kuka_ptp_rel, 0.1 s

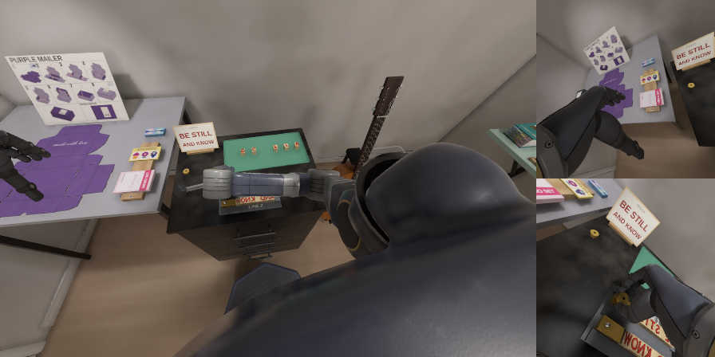R joints 26 41 -83 104 5 -98 76, 459 -60 870, 0 0 -100, 96 -27 0, 16, tips 16 30 124, 23 61 125, 6 61 125, -10 43 55, -22 42 51. L joints 55 84 -54 101 66 -97 35, 511 264 1141, 0 0 -100, -100 0 0, 96, tips 15 12 123, 21 -106 124, 4 -106 125, -13 -107 122, -28 -104 102. Torso joints 595. Base. Head -31 57. Camera 94 -35 1443, 47 -28 -84, -51 -86 0

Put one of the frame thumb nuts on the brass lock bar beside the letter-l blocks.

R: PTP_REL {A1 3.19, A2 1.18, A3 -2.53, A4 1.26, A5 2.26, A6 3.80, A7 -3.79}
R: GRIP(17.2)
R: SET_thumb({thumb_x -1.0, thumb_y -1.2, thumb_z 0.0})
R: SET_index({index_x 0.0, index_y 2.1, index_z -1.0})
R: SET_middle({middle_x 0.0, middle_y 3.0, middle_z 0.0})
